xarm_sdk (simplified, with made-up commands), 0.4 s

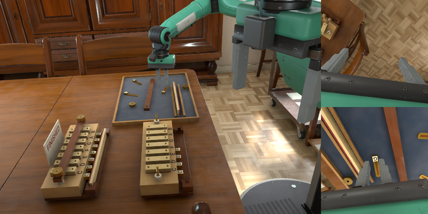R 511 -416 67, 0 1 -100, 93 -36 0, 20. L 483 398 388, 0 0 -100, -33 94 0, 110. Base. Camera 685 733 576, -12 -87 -48, -98 17 -6
right.set_servo_cartesian([511.4, -415.7, 66.5, 180.0, -0.4, 69.2])
right.set_gripper_position(153)
left.set_servo_cartesian([483.2, 398.3, 388.3, -179.8, -0.2, -160.5])
left.set_gripper_position(850)
base.move(0.0, 0.0, 0.0)

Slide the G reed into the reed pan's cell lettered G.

right.set_servo_cartesian([511.5, -418.1, 60.9, 179.9, -0.3, 68.7])
left.set_servo_cartesian([483.3, 398.6, 388.1, -179.8, -0.2, -160.5])
base.move(0.1, -0.2, 0.0)
